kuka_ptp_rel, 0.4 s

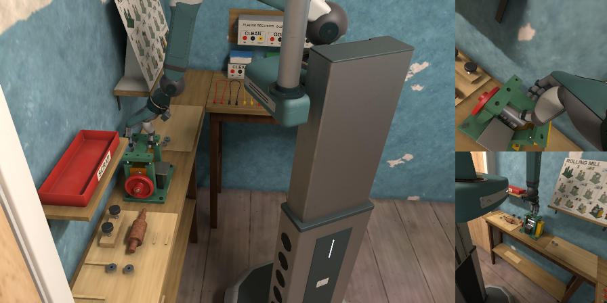R joints -65 57 111 -24 3, 263 484 173, -4 0 -100, 46 89 -2, 29, tips 15 24 124, 23 68 125, 7 68 125. Torso joints 935. Base. Camera -790 652 890, 74 -33 -58, -39 -92 2

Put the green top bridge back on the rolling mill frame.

PTP_REL {A1 -0.02, A2 1.57, A3 -0.96, A4 -0.59, A5 0.01}
GRIP(14.4)
